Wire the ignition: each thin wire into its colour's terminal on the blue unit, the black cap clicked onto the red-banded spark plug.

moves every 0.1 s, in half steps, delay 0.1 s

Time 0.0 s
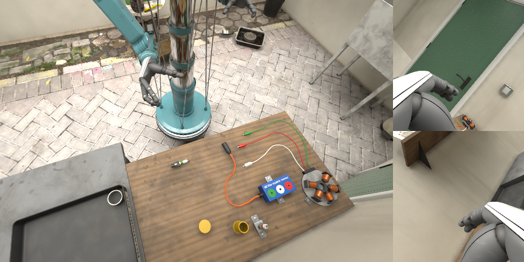C562 R482605342582499443443507418096t515488623i521606624m504606625e423549406 L547605449485506401402512516096t515512623i521394624m504394625e503556538

hold
B501500497
B503498491
B505497482
B507495472
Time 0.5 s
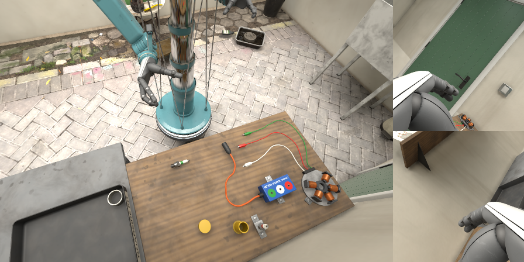C562 R480605341581499441441507419096t515488623i521606624m504606625e422549406 L548605447483506402402512518096t515512623i521394624m504394625e504556537

B510494463
B512492455
B514491447
B516489441
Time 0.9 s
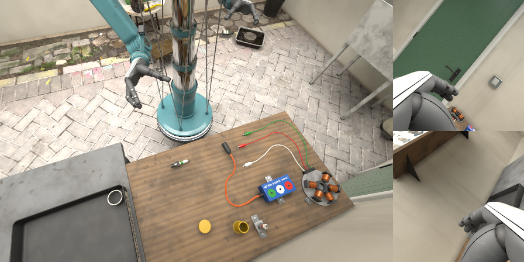C562 R469605338573499432432507427096t515488623i521606624m504606625e419549409 L548605435471506404405512529096t515512623i521394624m504394625e515556531

B517488435
B518487430
B520487426
B521486423
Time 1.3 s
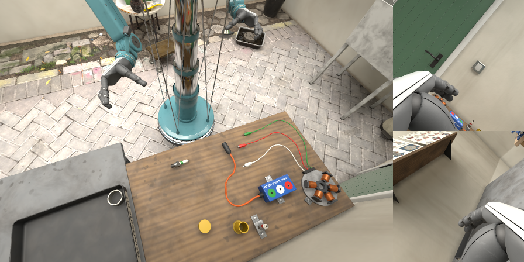C562 R448605336558499418419507442096t515488623i521606624m504606625e415549415 L546605414452506412413512548096t515512623i521394624m504394625e533556515

B521486421
B520486420
B520485421
B520485422
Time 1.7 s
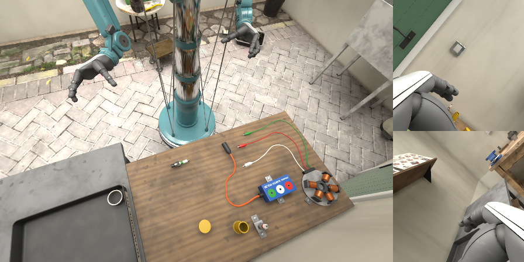C562 R425605338536499407407507464096t515488623i521606624m504606625e411549424 L538605390432506427428512568096t515512623i521394624m504394625e550556492

B520486425
B519488429
B518489433
B516489438
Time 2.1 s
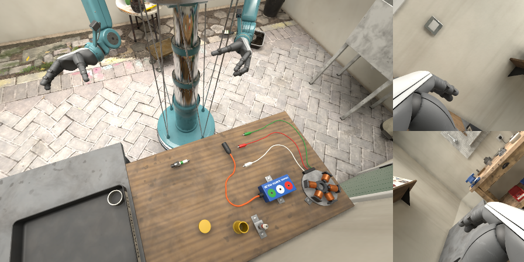C562 R403605346514499401401507486096t515488623i521606624m504606625e410549432 L526605371417506444445512583096t515512623i521394624m504394625e560556467

B514490445
B513492453
B511493461
B508494469
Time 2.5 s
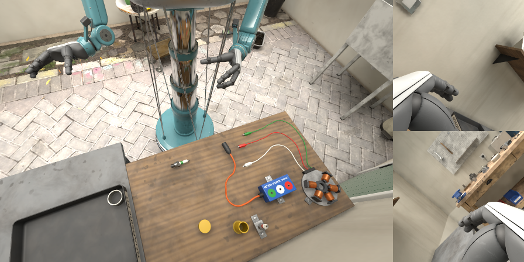C562 R389605354498499400400507502096t515488623i521606624m504606625e410549439 L514605359409506458459512590096t515512623i521394624m504394625e564556447

B506496478
B504498487
hold
hold
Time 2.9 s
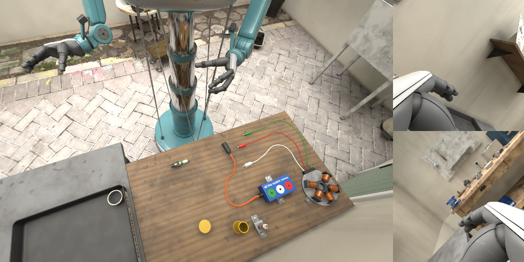C562 R385605358492499400401507508096t515488623i521606624m504606625e410549441 L510605355407506464464512593096t515512623i521394624m504394625e565556439

hold
hold
hold
hold
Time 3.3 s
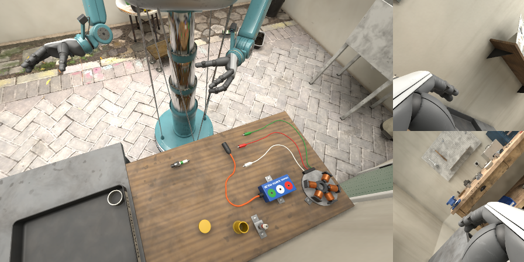C562 R385605358492499400401507508096t515488623i521606624m504606625e410549441 L510605355407506463464512593096t515512623i521394624m504394625e565556439

hold
hold
Lm500503500
Li498500500m500520498
Li496500500m500547483
